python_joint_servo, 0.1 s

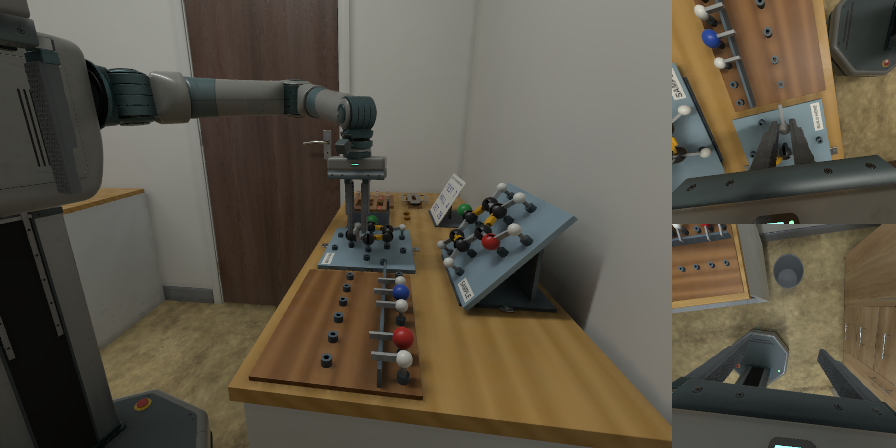R joints 122 41 -104 127 -67 83 -99, 453 -172 288, 0 0 -100, 0 -100 0, 128. L joints 95 63 -104 105 89 -80 -39, 569 412 102, 1 0 -100, -99 -16 -1, 20. Torso joints 657. Base. Camera 834 -285 337, -40 87 -29, 91 42 -2
right.servo_j([2.122, 0.724, -1.809, 2.210, -1.162, 1.445, -1.729])
right.gripper.move(0.128)
left.servo_j([1.663, 1.100, -1.810, 1.833, 1.559, -1.400, -0.676])
left.gripper.move(0.020)
torso.move(0.657)
base.move(0.000, 0.000, 0.000)

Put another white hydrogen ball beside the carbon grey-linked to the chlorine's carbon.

right.servo_j([2.124, 0.723, -1.807, 2.209, -1.159, 1.448, -1.730])
left.servo_j([1.678, 1.241, -1.817, 1.880, 1.551, -1.419, -0.438])
left.gripper.move(0.017)
torso.move(0.656)
